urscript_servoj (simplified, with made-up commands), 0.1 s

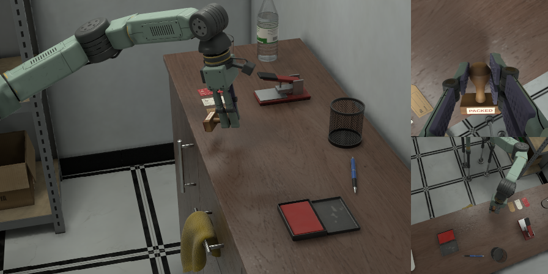R joints -18 109 79 65 81 96 -16, 848 -193 890, 17 -12 -98, -55 -83 0, 27. Torso joints 476. Camera 514 -1591 1726, 16 83 -53, 98 -21 -4
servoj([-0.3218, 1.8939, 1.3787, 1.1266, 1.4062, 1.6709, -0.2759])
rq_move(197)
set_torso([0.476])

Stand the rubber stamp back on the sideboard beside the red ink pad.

servoj([-0.3238, 1.8941, 1.3779, 1.1365, 1.4129, 1.6564, -0.2912])
rq_move(208)
